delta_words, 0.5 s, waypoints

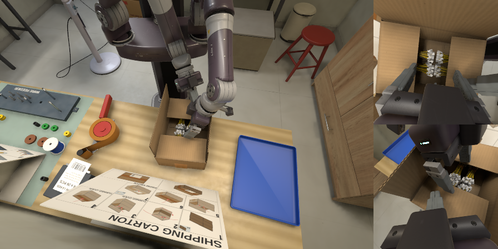R 35 564 400, 33 71 -62, -87 -2 -49, 0. L 7 566 315, -36 93 6, 17 0 99, 94. Base. Camera 680, -1 88 48, 100 1 0

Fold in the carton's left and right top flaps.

R left 7 up 13 away 1 ccw 2 open 5 L right 0 tipaway 0 B500500500
